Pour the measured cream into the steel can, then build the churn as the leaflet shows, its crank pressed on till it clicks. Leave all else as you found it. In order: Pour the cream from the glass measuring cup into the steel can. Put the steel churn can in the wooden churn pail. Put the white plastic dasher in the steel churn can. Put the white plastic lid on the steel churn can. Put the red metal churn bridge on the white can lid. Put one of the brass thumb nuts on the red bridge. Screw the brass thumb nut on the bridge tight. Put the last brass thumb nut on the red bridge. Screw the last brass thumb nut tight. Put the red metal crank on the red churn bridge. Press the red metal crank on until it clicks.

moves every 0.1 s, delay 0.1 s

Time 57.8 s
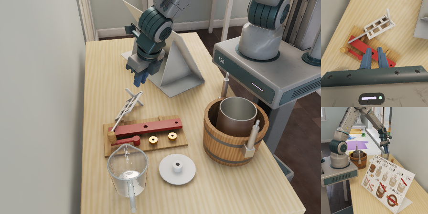C541 R480633428477594524572499570014e553517439

R488517496503518503500
R488516496504518503500
R488517496504519503500
R488517496504519502500
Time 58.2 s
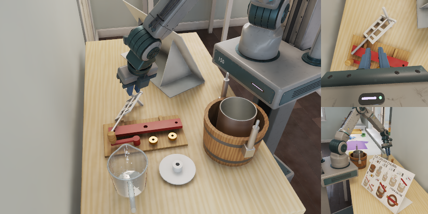C541 R475640426481592535588500547017e548528428

R489516496503519502500
R489516496504518502504
R489516496504518501500
R489517496504519501500
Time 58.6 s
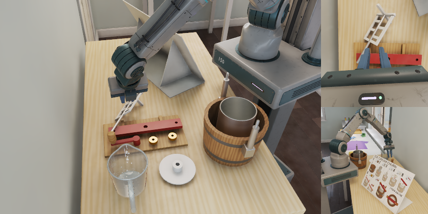C541 R471647424491589545598500521021e542541420

R489517496504519501500
R489517496504518501500
R489516496504518500500
R490516496504519500504
